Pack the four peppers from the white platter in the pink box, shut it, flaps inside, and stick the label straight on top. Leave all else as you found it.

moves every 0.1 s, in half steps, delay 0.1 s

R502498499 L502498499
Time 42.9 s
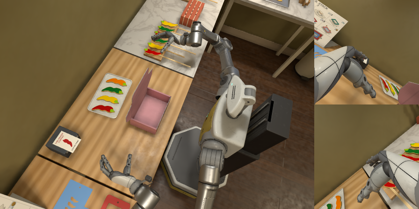C561 R527747490418542461459504591104t509490633i525612635m507613635r489613631e646770517 L480749313479530593597515517104t509510633i525388635m506387635r489387631e573783224

R502496499 L502496499
R502490499e500492500 L502490499e498490501
R502482499e500484500 L502480499e498482501
R502472499e500474500 L502470499e500472500
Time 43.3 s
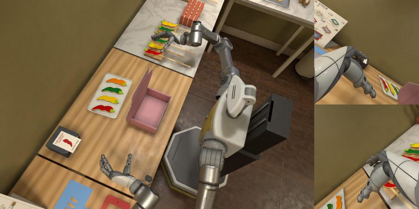C561 R527745490418542461459504591104t509490633i525612635m507613635r489613631e646768517 L480747313479530593597514517104t509510633i525388635m506387635r489387631e573781224

R502464499e500466500 L502464499e500464500
R502454499e498456501 L502456499e498456501
R502448499e498452501 L502448499e496452499
R502444499e496448501 L502442499e496448499
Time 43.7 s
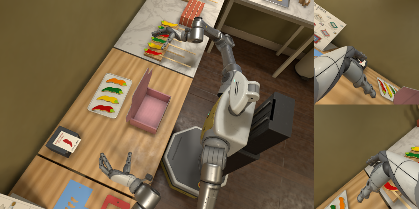C561 R527736490418542461459503591104t509490633i525612635m507613635r489613631e646759517 L480738312479530593597514517104t509510633i525388635m506387635r489387631e573773224

R502444501e496448501 L502442501e496446499
R502448501e498452501 L502450501e498450499
R502454499e498456501 L502454499e500454500
R502456499e500458500 L502456499e500456500
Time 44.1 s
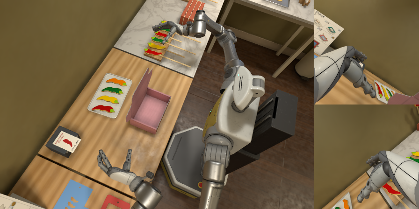C561 R527725490418542461459504591104t509490633i525612635m507613635r489613631e646749518 L480728313479530593597514517104t509510633i525388635m506387635r489387631e572762224

R502452499e500456500 L502452499e498454501
R504452499e500454500 L502452499e498454501
R504452499e498454501 L502450499e498454501
R502454499e500456500 L504454499e500456500
